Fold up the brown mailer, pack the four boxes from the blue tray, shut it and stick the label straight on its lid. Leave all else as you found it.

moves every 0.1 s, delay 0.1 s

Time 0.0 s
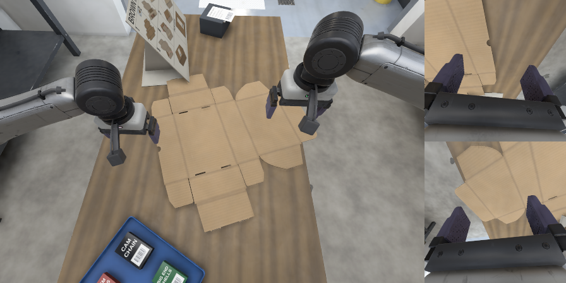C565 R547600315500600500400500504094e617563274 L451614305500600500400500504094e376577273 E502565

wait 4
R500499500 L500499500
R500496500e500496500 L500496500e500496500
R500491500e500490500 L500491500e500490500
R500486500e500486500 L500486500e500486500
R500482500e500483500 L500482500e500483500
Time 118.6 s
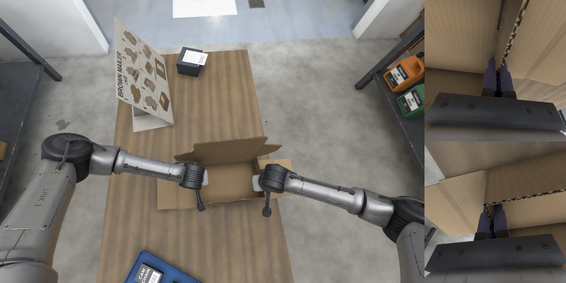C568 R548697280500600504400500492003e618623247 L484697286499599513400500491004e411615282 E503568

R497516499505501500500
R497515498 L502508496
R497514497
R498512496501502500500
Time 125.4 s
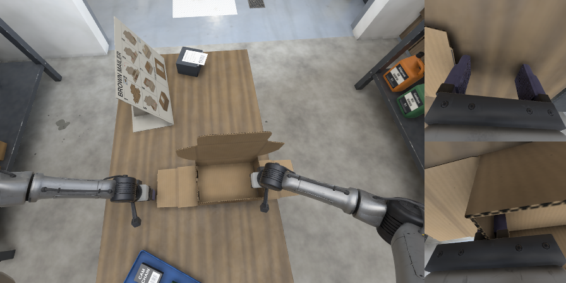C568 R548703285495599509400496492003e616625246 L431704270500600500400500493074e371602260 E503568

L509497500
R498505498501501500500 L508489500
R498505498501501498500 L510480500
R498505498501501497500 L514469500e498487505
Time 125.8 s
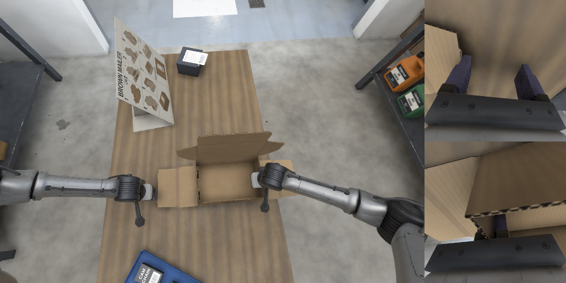C568 R548703285496600509400497492003e617625246 L434701270499600500400499493073e372603261 E503568

R498505498501501498500 L519462500e499484508
L524460501
L528462501
L533465501
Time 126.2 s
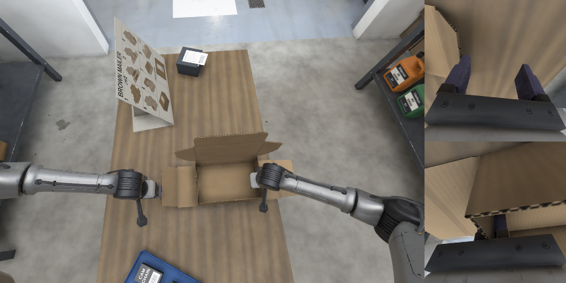C568 R548703285499600510400500492003e615626247 L442686271500600501400500493074e372597264 E503568

L538469501e523497525
L543474501e531500530
L546478501e538503531
L547486501
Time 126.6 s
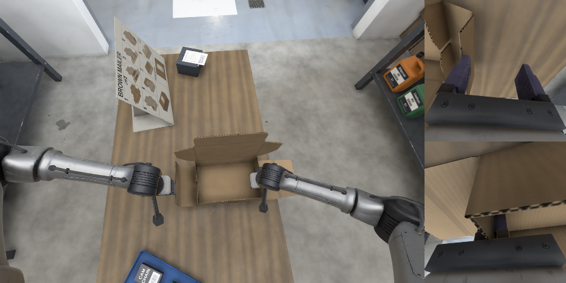C568 R548703285499600510400500492003e615626247 L459673272500600501400500492074e381596274 E503568

R499505498501501500500 L546492501
L542503501
L536512501
L531521500e534517509
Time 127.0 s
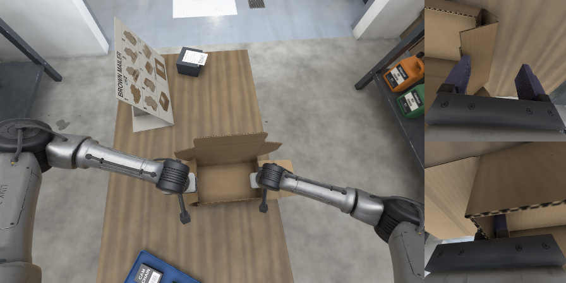C568 R548703285499600510400500492003e615626247 L477671274500600501400500492074e398600284 E503568

L526526500e530517505
L519530499e523519500
L511532499e516518497
L504530498
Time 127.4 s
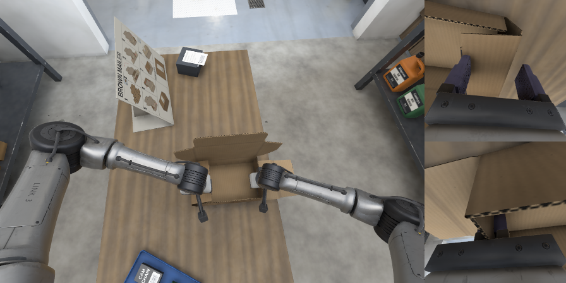C568 R548703285499600510400500492003e615626247 L488682274500600500400500492074e410608286 E503568

L499525498500501500460
L496521498500501500460
L494519499500500500460
L493519498500500501500
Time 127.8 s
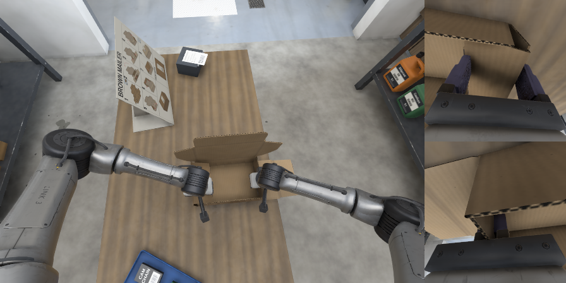C568 R548703285499600510400500492003e615626247 L488691274502600500400502493073e413613284 E503568

L488522498500500504460
L486525498500500505460
L485528498500500507460
L484531498500500508460
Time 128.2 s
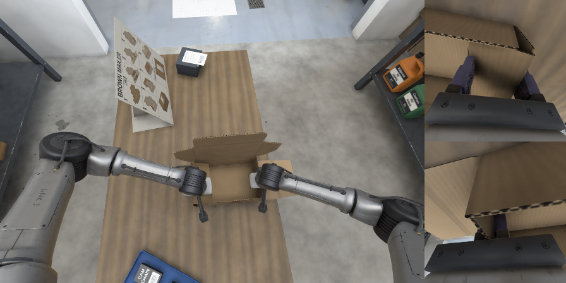C568 R548703285500600510400500493003e615626247 L489692274508600500401508493063e410615283 E503568

R498501498500500500500 L498500498500500500510
hold
L497501499500501505503
hold
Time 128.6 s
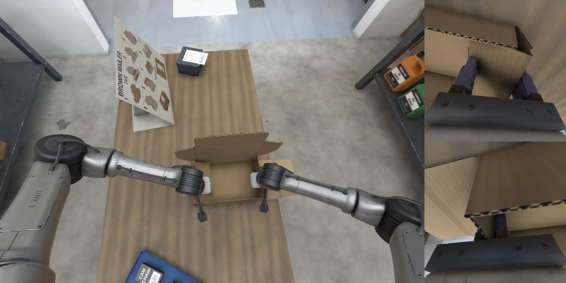C568 R548702285500600510400500492003e616626247 L489691274512599500401512492061e408615281 E503568

L500501500
hold
L498501499500500502506
R499502500 L498500499501499501500
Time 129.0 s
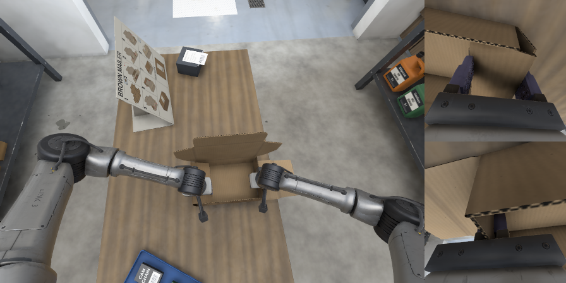C568 R547703285500600509400500493003e615626247 L490691274509600500401509493066e410615282 E503568

R499503500 L499499499501498499500
R499504500 L500495499501499496500
R500505500 L501491499501500493500e490495498
L501491501501500493500
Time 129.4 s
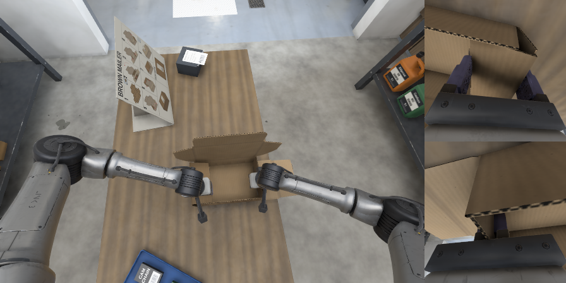C568 R547703285499600509400500492003e615626247 L490690274514599501401514491072e407615281 E503568

L501492502501500493478
L500495501501500495500
hold
L498500500
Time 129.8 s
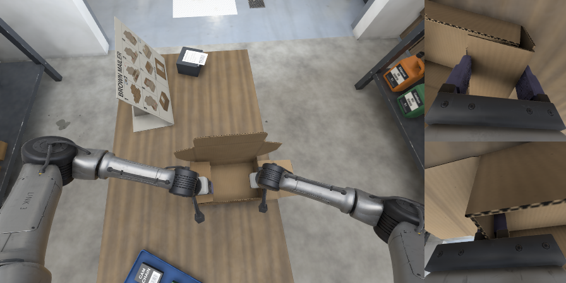C568 R547703285499600509400500492003e615626247 L490687274523597503403523491068e403614280 E503568

L498500500
L498500499
hold
L499501500
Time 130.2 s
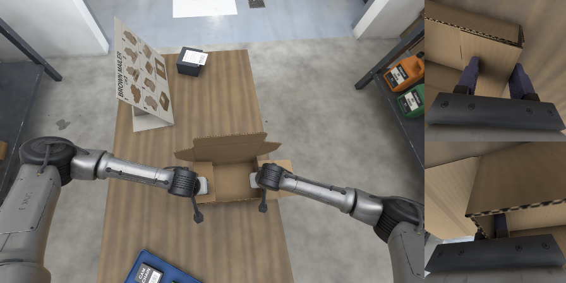C568 R547703285499600509400500493003e615626247 L489687274523597503403523491051e402614279 E503568

L499501500
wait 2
L499506500499500504500
L500511500499500508500
L501514500499500510500
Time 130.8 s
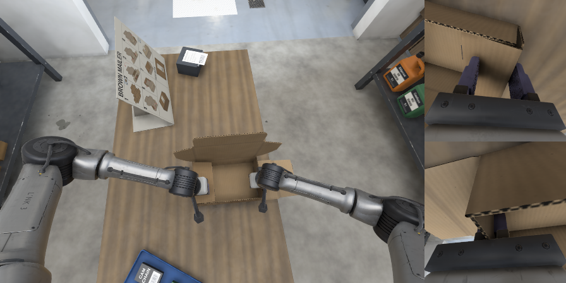C568 R547703285500600509400500492003e615626247 L489689274519598502402519491050e403614280 E503568

L500516500499500512496
L499518500499500512500
L498516500500500512472
L494506499500500509500e512499505
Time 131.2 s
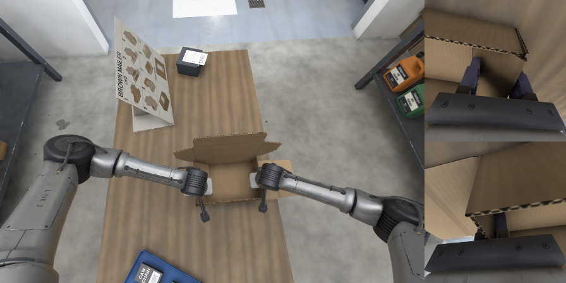C568 R547703285499600509400500492003e615626247 L489695274503600500400503491043e412616282 E503568

L493498499500500504500
L495500499
L495506499
L495509499
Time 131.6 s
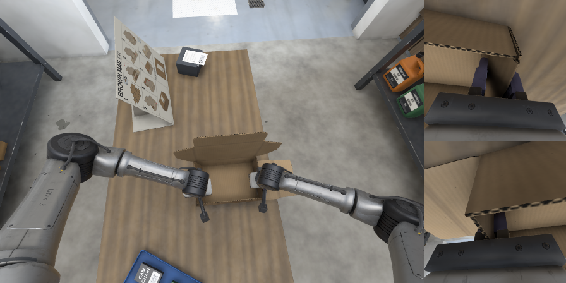C568 R547703285500600509400500493003e615626247 L487696274498600501400498490025e413616283 E503568

L495511499499500502496
L495513499
L494513499500500502490
hold
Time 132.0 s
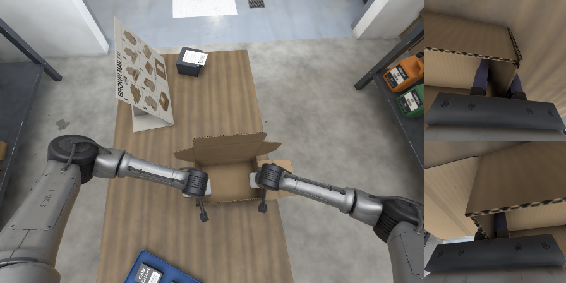C568 R547703285500600509400500493003e615626247 L486698274498600500400498490022e413617282 E503568

L496508499500500502491
hold
L498505499
hold
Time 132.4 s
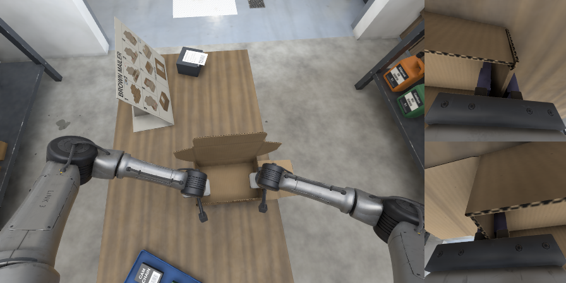C568 R547703285499600509400500492003e615626247 L486698274499600500400499490015e412617282 E503568

L498504499
L498505499500500502490
L498507499
L499508499500500503495
